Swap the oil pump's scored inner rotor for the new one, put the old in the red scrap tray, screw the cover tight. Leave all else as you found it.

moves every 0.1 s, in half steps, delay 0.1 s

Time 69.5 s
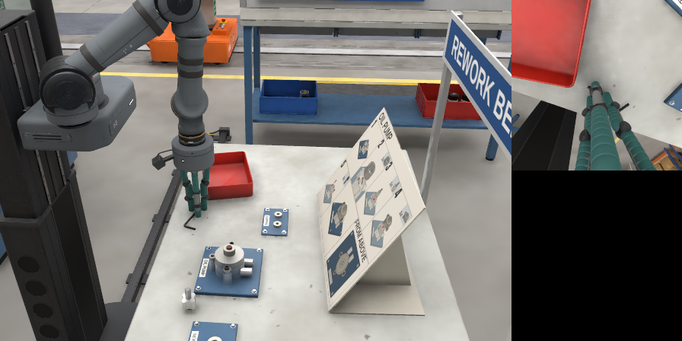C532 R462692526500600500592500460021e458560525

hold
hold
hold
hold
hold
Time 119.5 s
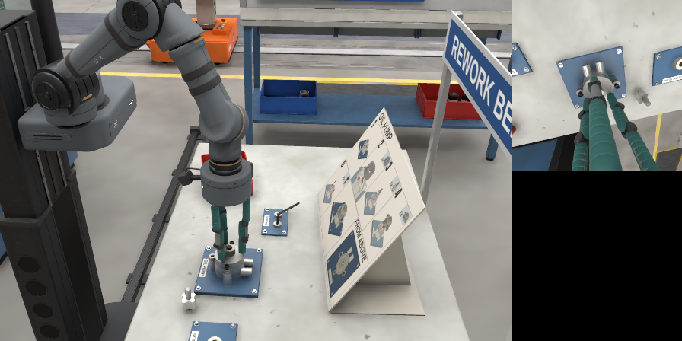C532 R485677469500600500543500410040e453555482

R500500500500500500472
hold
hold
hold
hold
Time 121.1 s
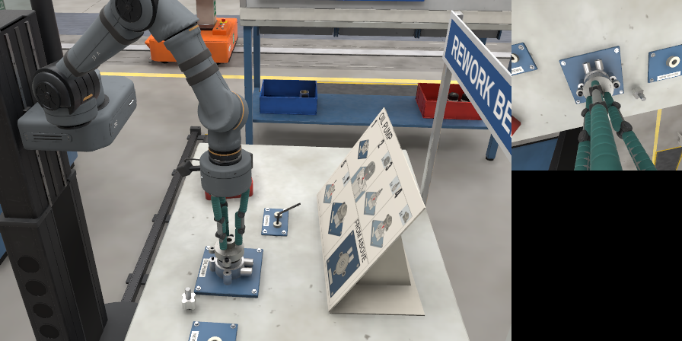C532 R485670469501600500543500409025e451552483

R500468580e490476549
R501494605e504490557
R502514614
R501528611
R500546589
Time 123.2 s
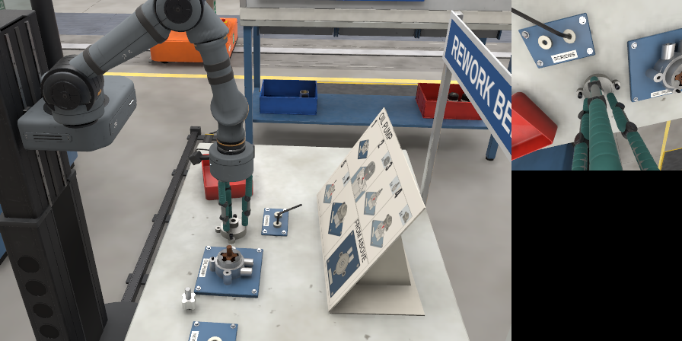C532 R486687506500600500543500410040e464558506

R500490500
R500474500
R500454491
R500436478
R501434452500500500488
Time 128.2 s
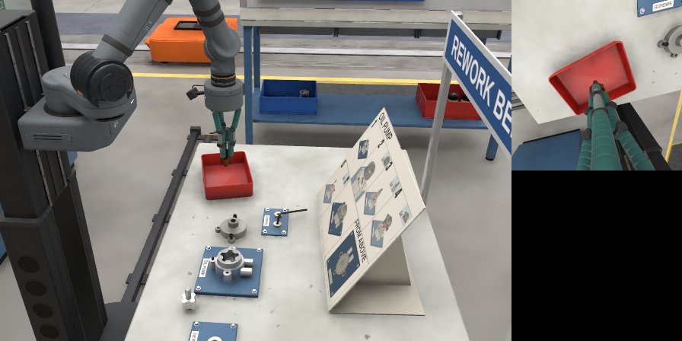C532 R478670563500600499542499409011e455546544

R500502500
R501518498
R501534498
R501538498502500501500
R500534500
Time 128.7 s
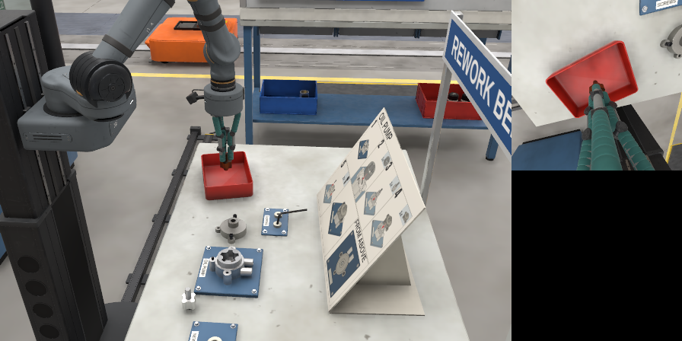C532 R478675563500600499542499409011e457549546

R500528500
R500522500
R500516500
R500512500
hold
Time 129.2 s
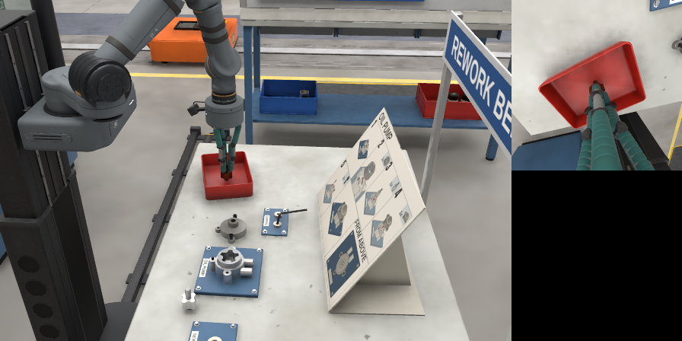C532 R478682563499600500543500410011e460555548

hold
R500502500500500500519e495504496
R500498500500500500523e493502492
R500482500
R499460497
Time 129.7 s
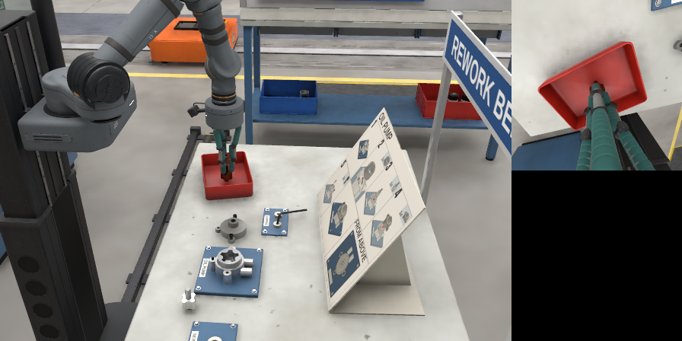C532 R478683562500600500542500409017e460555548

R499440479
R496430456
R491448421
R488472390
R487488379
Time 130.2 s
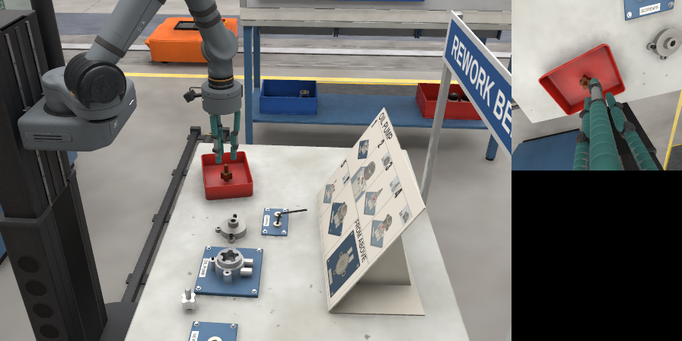C532 R477668553500600500543500410034e452544536

R485496378
R486500380
R486502380499500502500
R487500379
R487500377
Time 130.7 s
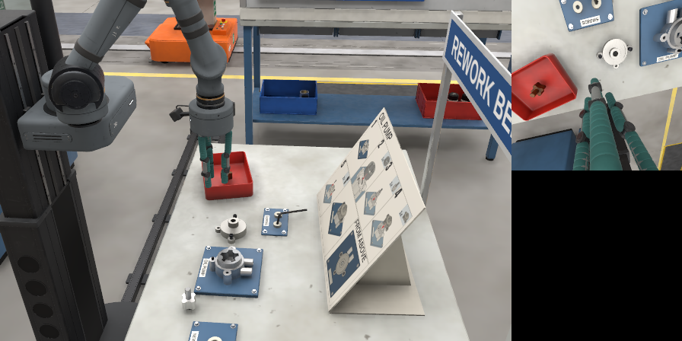C532 R474667519500600501543501410034e447541514

R488500379
R487500379
R487500379498500499500
R487502379e472518429
R489502378
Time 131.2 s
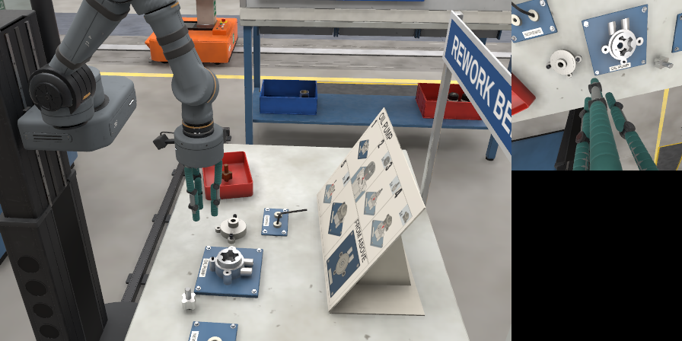C532 R470667485500600501543501410034e441542492

R488500379
R489502382
R491508387
R491520407
R494530433
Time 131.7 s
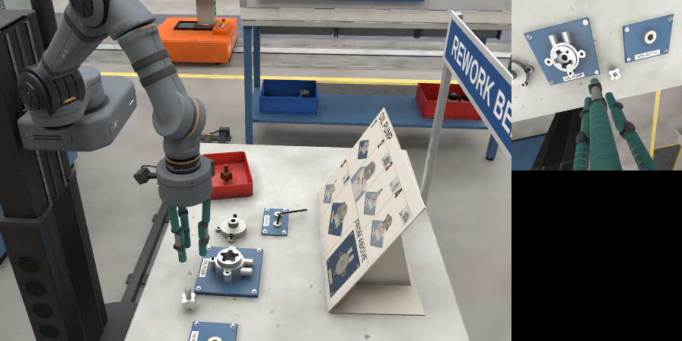C532 R466667452499600501543501410034e436549473

R497534463
R501534485498500499500
R502524496
R500512500
hold
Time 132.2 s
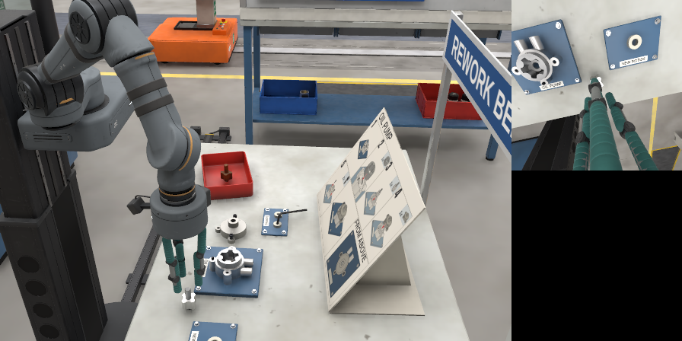C532 R465676442500600501543501410034e438556465

hold
R502500501
hold
hold
hold
R501516498498500499500
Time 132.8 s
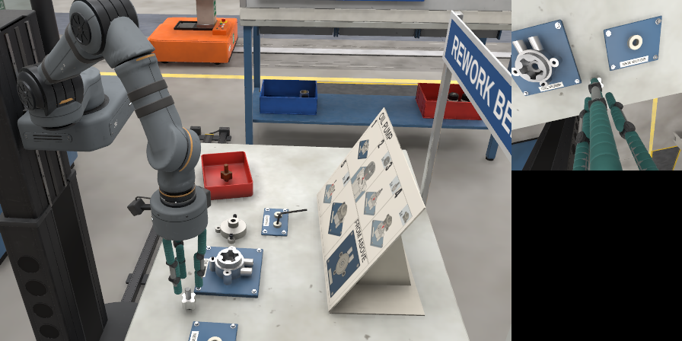C532 R465676442500600501543501410034e438556466

R502532496
R501534498
R500528500
R500516500
hold
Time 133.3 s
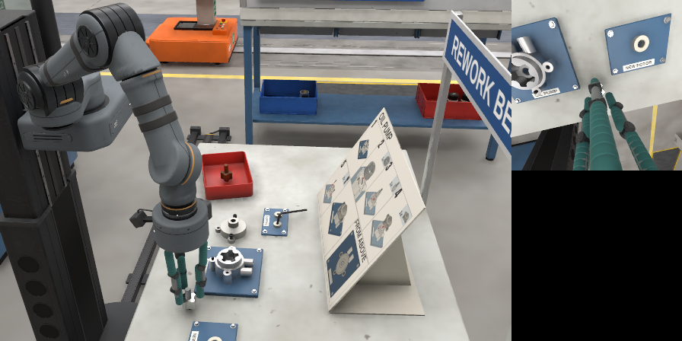C532 R465683442500600500543500410034e440561464

hold
R500500500500500500466
hold
hold
hold
hold
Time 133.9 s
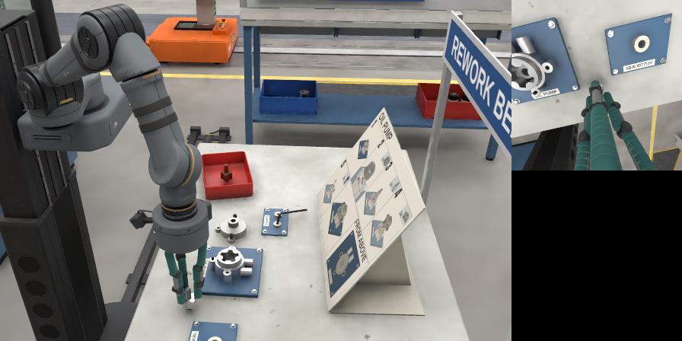C532 R465684442500600500543500410021e440561463

hold
hold
hold
hold
hold
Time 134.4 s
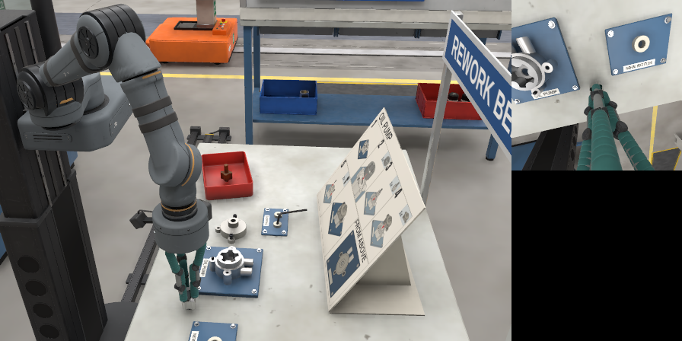C532 R465684442500600500543500410011e440561463

R500482500
R502464501500496500500
R508444511500482500500
R517434526500466500500
R536438550499456502500
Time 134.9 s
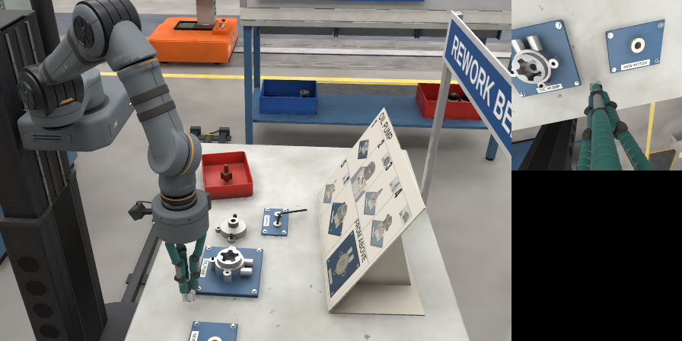C532 R466676443500600500548500412011e438556466

R553452569499452502500
R559470577499452502500
R557486576502454501500
R547498564502462501500
R537504548501470498500
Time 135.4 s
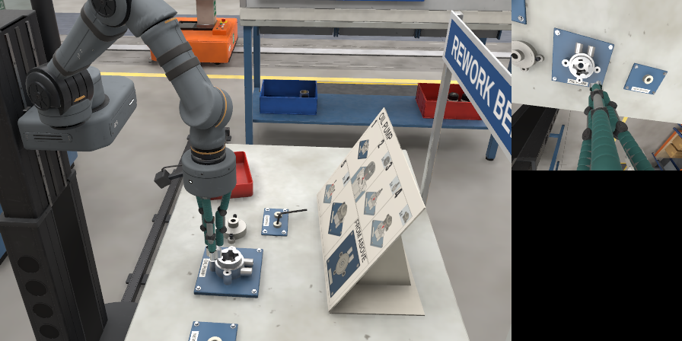C532 R479665461500600499581500441011e444548480

R523514531501478498500
R510522516502486501500
R506520507e505518498
R504512502e496512498
R498504499501500498500e499502497
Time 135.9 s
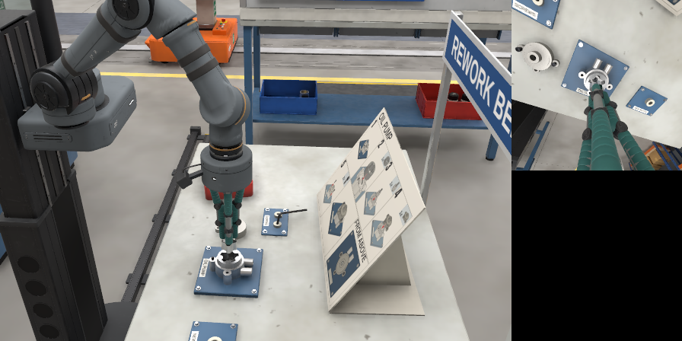C532 R485669469499600500590501457011e449552484

R498502499
R500502500
hold
R500500500
hold
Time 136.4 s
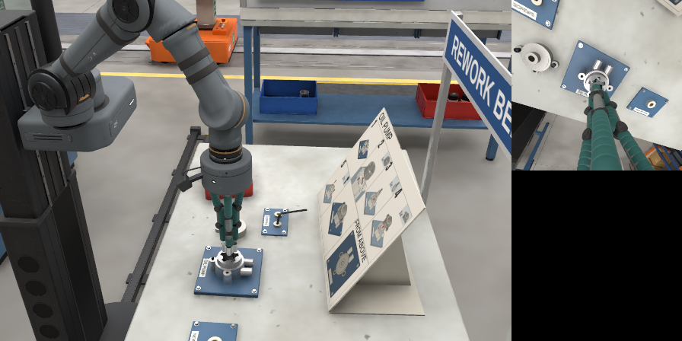C532 R485670469500600500590500457011e450552483

hold
R500508500498504499500
R497516501498506499500
R497516501500504500500
R500512500
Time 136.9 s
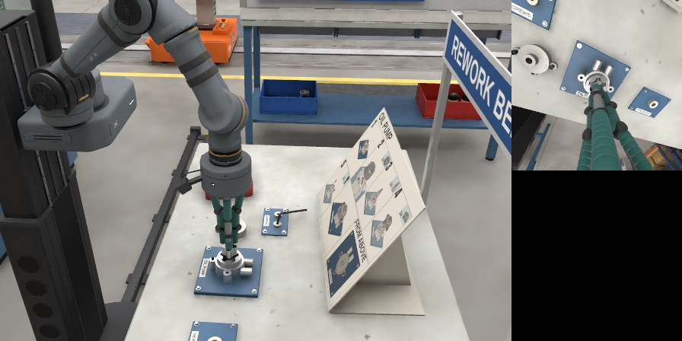C532 R485672469500600499589500455011e450553483

R500512500
R500512500
R500512500
R500510500
R500510500
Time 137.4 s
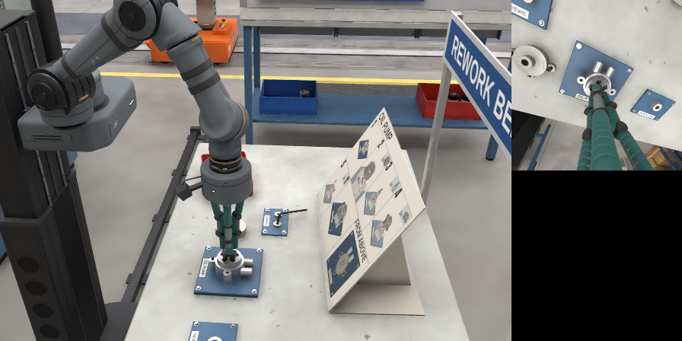C532 R485676469500600499589500455011e452555483

R500510500
R500510500
R500510500
hold
hold
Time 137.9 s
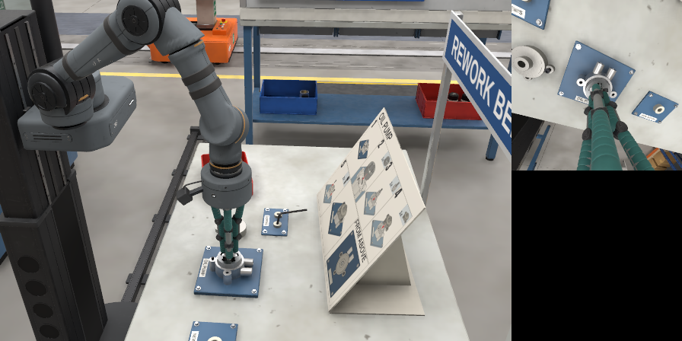C532 R485678469500600500589500455011e453557482

R500504500500500500517
hold
hold
hold
hold
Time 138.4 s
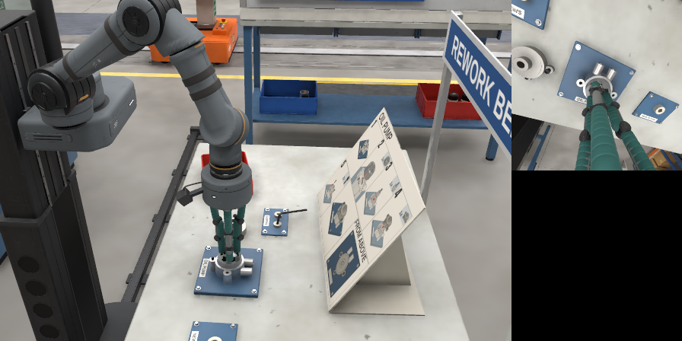C532 R485679469500600500589500455026e453557482

hold
R500490500500500500514
R500474500
R499460515500508500500
R498452541500524500500
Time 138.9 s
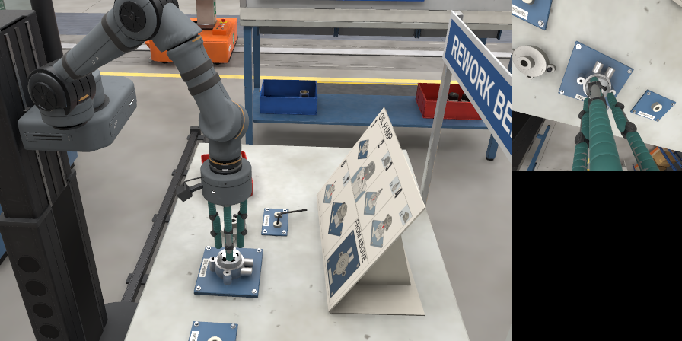C532 R485675469500600499589499454042e452555482

R502460572500536500500
R502480598499544502500
R502502612499548502500
R501514611500548500500e514500564
R500524593502542501500
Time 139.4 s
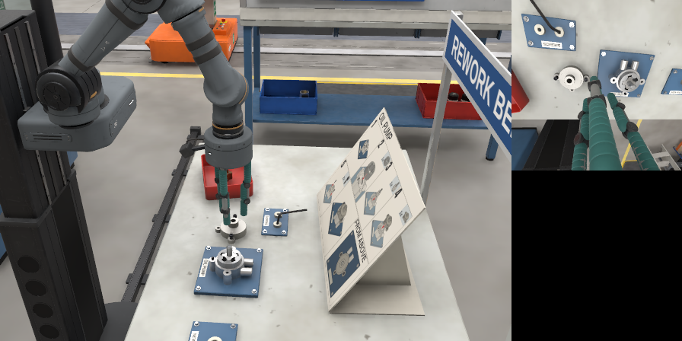C532 R486669493500600498565499424042e452547497

R498536565502534501500
R499542539503526499500
R502540519503518499500
R500530504503510499500
R500516500
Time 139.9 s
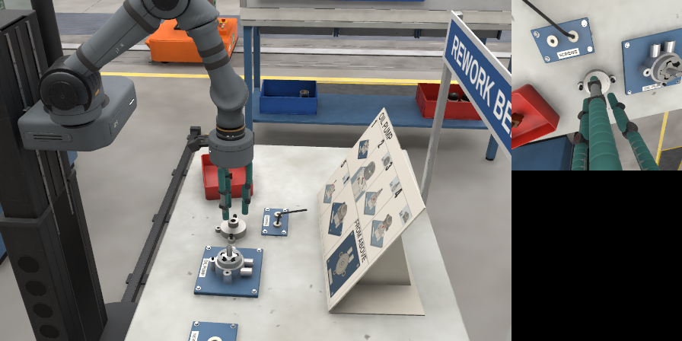C532 R486679506500600499543499410042e458552506

R500506500500500500500
hold
hold
hold
R499512497
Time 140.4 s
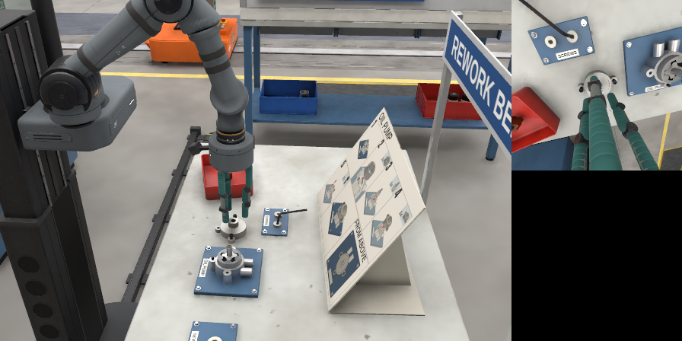C532 R486680506500600499543499410042e459554506

R499526497501500498500
R501526498
R500520500
R500512500
hold
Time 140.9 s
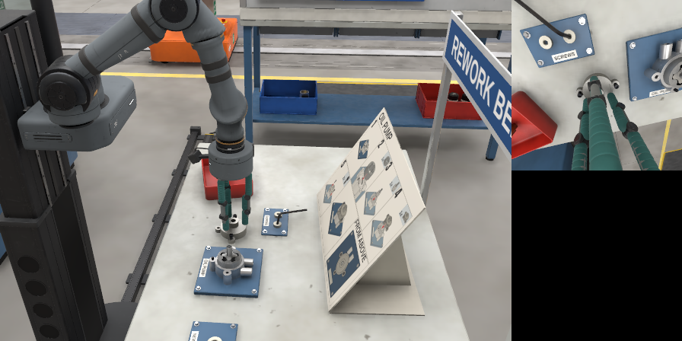C532 R485686506501600500543500410042e462558506

hold
R500498500500500500470
hold
hold
hold
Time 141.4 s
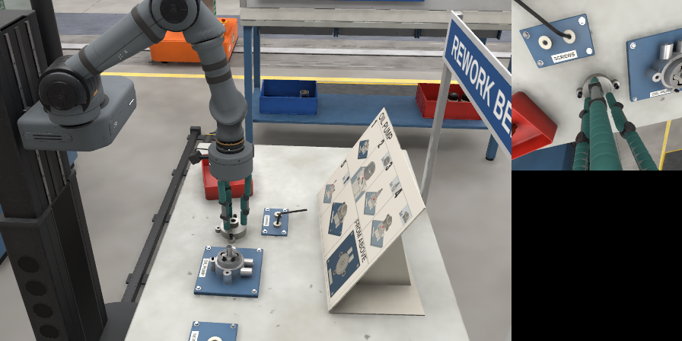C532 R486686506501600500543499410031e462558506

hold
hold
hold
hold
hold
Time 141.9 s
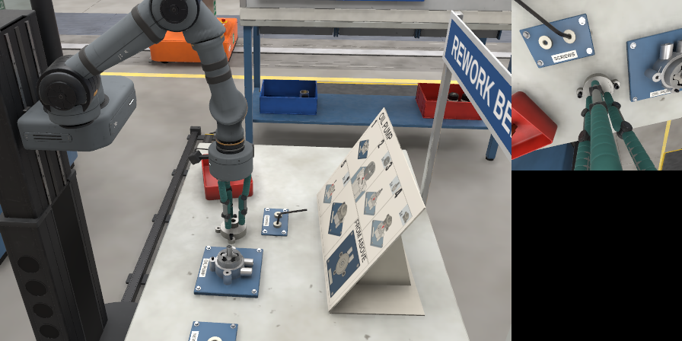C532 R486686506501600500543499410025e462558506

hold
R500480500
R500458500
R499430493
R500412478
R499420442
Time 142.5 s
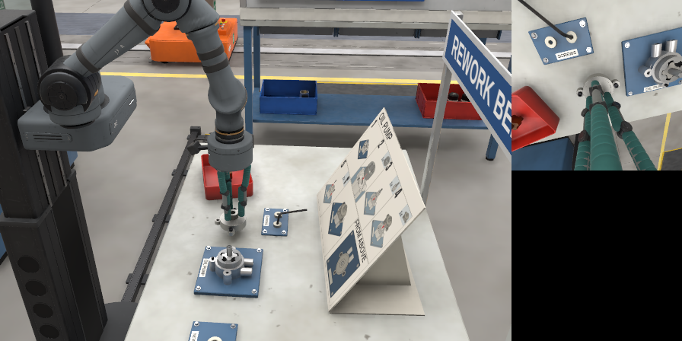C532 R486677505501600500543499410025e457551505

R500442407
R501466385
R500486383
R499498400
R499506422
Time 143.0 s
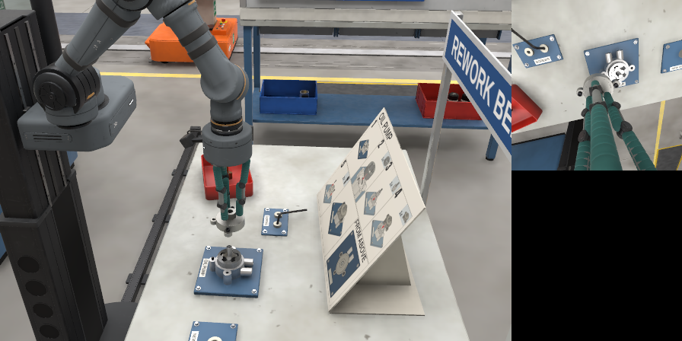C532 R485663481500600501543500410025e447545491

R501518452
R500528476
R502522492
R500512500500500500500
R499506502
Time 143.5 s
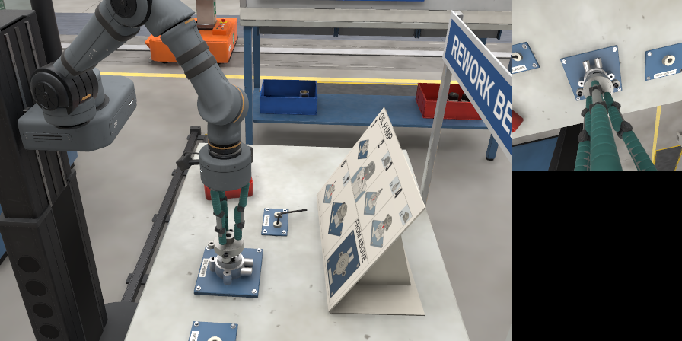C532 R485668468501600500543500410025e449550484

hold
R500502500
hold
hold
hold
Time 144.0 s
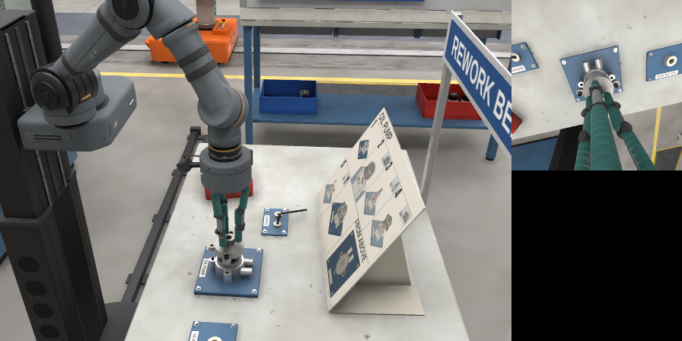C532 R485669469500600500543500410025e450551484

hold
R500504500
R500508500498502499500
R500510500
R499510502
R500510500
R500512500
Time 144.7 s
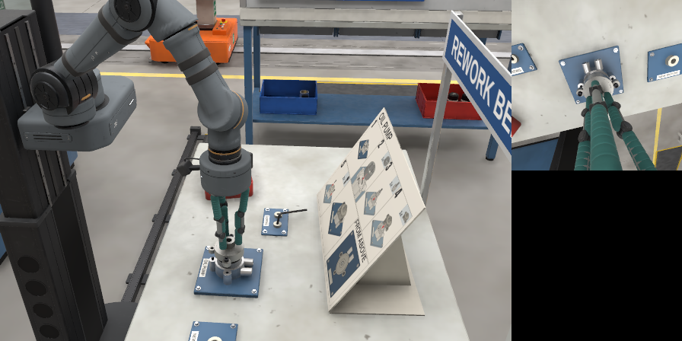C532 R485671469501600499542499409025e451552484

R500512500
R500510500
R500508500
R500508500
R500508500
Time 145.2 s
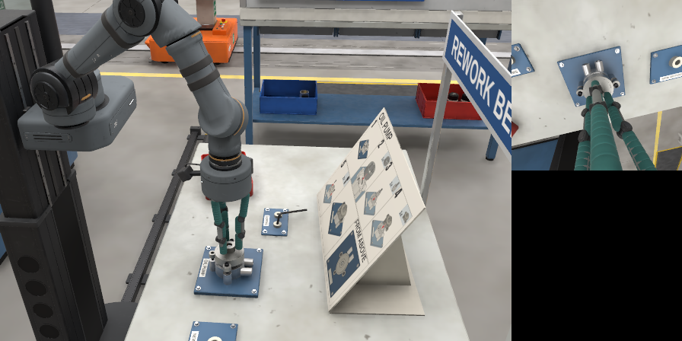C532 R485674469501600499542499409025e452554483

R500506500
R500506500
R500506500e498506499
R500504500e494508499
Re498506499
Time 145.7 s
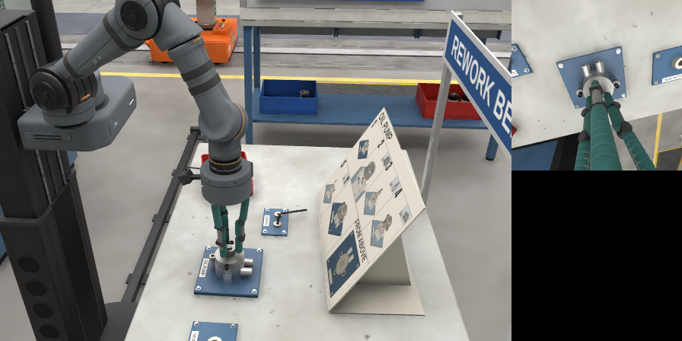C532 R485676469501600499542499409025e453555482

hold
hold
R500504500500500500513
hold
hold
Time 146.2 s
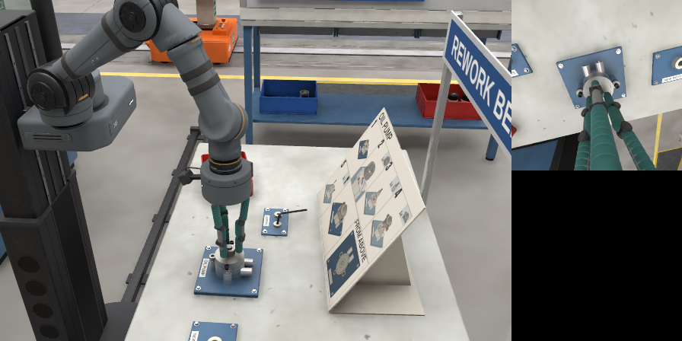C532 R485677469501600499542499409026e452556482

hold
hold
hold
R500490500500500500494
R500470500
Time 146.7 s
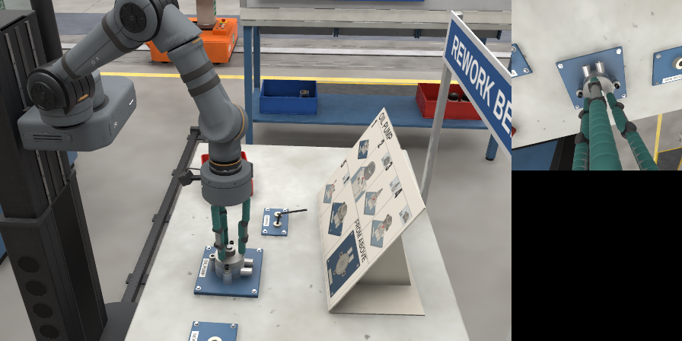C532 R485677469501600499542499409038e452556482

R510460516499494502500
R531464546494484504500
R552476573489476508500
R566490591490474511500
R571498598490472511500
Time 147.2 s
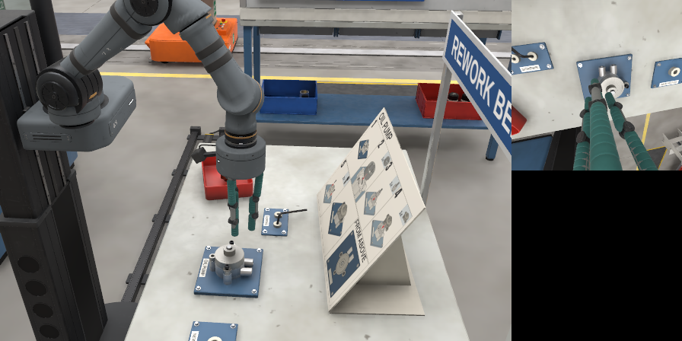C532 R493668480497600494554497416032e455551491

R568500599490472511500
R567506598490472511500
R568514599490472511500
R563526587492474512500
R548542567493476510500
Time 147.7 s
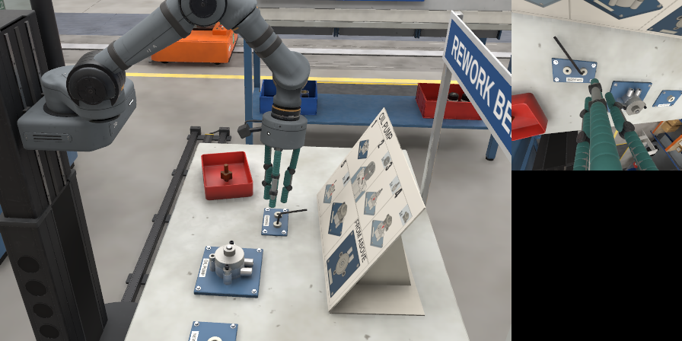C532 R512670508489598484574497433032e474558514

R529552542495482506500
R513550519496488503500
R505538504499494502500
R500520500
R501508498
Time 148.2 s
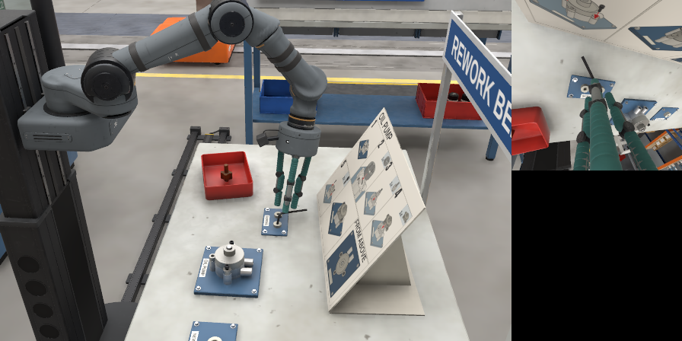C532 R518682516485596479582500443032e486571526

hold
hold
hold
R502504496495516496500
R505508494490534493500
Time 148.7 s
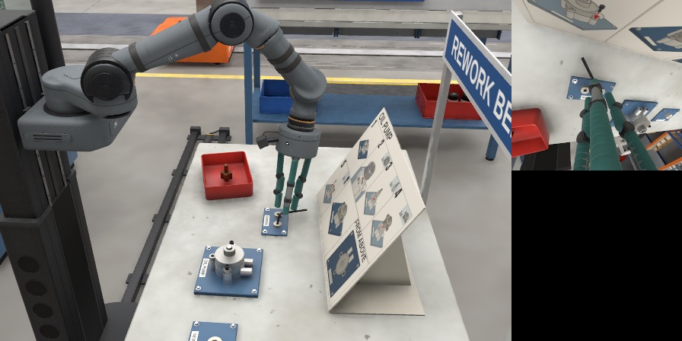C532 R518683516485597479581499441032e486571526

R507508494489540495500e508524502
R507510494489538495500
R503516495494522495500
R498520499499506497468
R500514500
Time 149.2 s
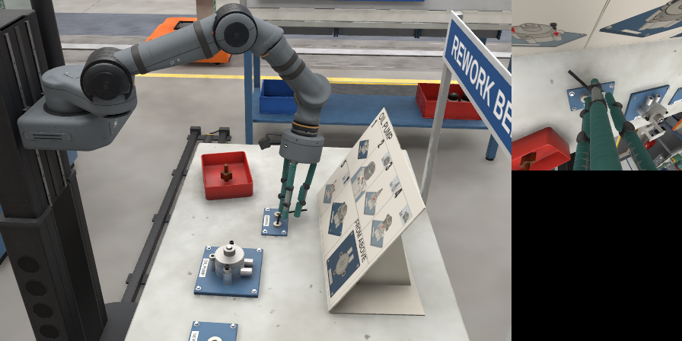C532 R519686514483596476561490421032e488576526

hold
R500500500500500500500
hold
hold
hold
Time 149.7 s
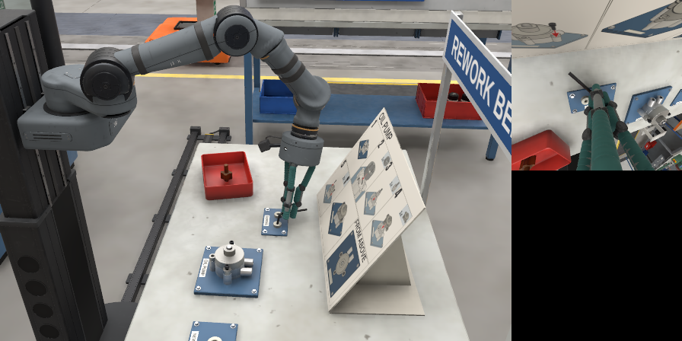C532 R519687514483596476560490421011e488577526

hold
hold
hold
R499496497508500493500
R497494496518500486500
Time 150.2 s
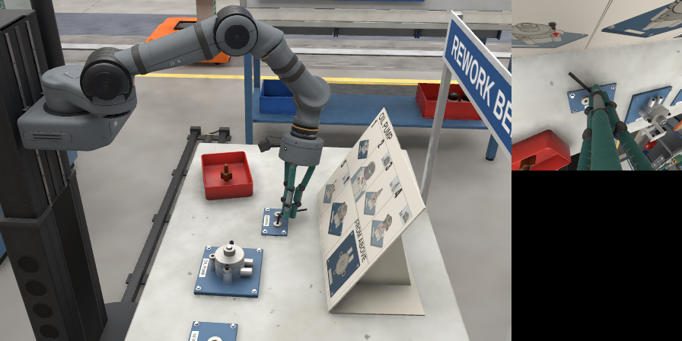C532 R519687514484596476561491421010e488577526

R496492494522500486500
R496492494524500487500
R496494494524500487500
R496492494521500488500
R497492496512502493500
